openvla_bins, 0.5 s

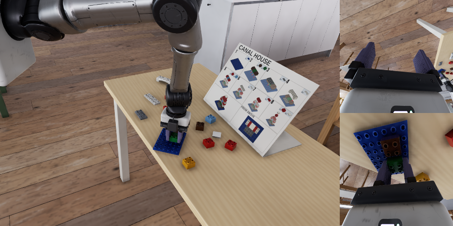R 17 84 952, -5 83 56, 96 19 -20, 30. L -722 -442 1201, 2 79 62, 100 -2 -1, 94. Base. Camera 640, 5 -83 -56

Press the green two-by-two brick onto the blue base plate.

128 131 134 128 128 128 1 128 128 128 128 128 128 255 128 128 128
